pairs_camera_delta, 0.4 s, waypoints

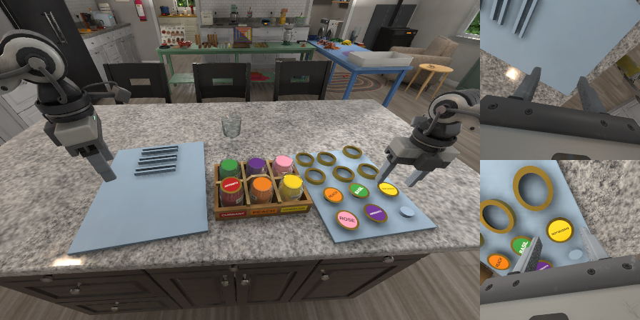R 416 54 490, 0 74 67, 99 11 -12, 65. L -287 11 397, 0 75 67, 52 57 -64, 62. Base. Head 9 42. Camera 426, 0 -75 -67

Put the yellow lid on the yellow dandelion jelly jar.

R: position x=-1 y=+20 z=+18 | L: position x=+0 y=+0 z=+0 | base forward=+0 left=+0 turn_left=+0.0 | head pan=+0.1 tilt=+0.0
